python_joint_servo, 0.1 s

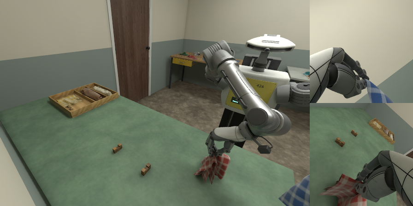R joints 121 20 -122 66 -64 95 -43, 635 -38 958, 0 -3 -100, 6 -100 3, 0, tips 19 50 132, 25 62 136, 6 59 134, -11 55 132. L joints 74 84 -54 124 27 -45 78, 684 244 1237, 74 -20 -64, -62 17 -77, 0, tips 19 -52 131, 27 -61 136, 6 -51 132, -11 -53 131. Torso joints 604. Base. Camera 1102 -21 1410, -71 -50 -50, -59 81 3
right.servo_j([2.111, 0.355, -2.132, 1.149, -1.126, 1.650, -0.748])
right.gripper.move(0.000)
right.move_thumb(0.019, 0.050, 0.132)
right.move_index(0.025, 0.062, 0.136)
right.move_middle(0.006, 0.059, 0.134)
right.move_ring(-0.011, 0.055, 0.132)
left.servo_j([1.289, 1.463, -0.940, 2.171, 0.467, -0.786, 1.353])
left.gripper.move(0.000)
left.move_thumb(0.019, -0.052, 0.131)
left.move_index(0.027, -0.061, 0.136)
left.move_middle(0.006, -0.051, 0.132)
left.move_ring(-0.011, -0.053, 0.131)
torso.move(0.604)
base.move(0.000, 0.000, 0.000)

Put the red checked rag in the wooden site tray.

right.servo_j([2.127, 0.368, -2.127, 1.145, -1.123, 1.668, -0.766])
right.move_thumb(0.021, 0.072, 0.121)
right.move_index(0.022, 0.043, 0.128)
right.move_middle(0.006, 0.052, 0.131)
left.move_thumb(0.021, -0.073, 0.120)
left.move_index(0.021, -0.041, 0.128)
left.move_middle(0.006, -0.050, 0.131)
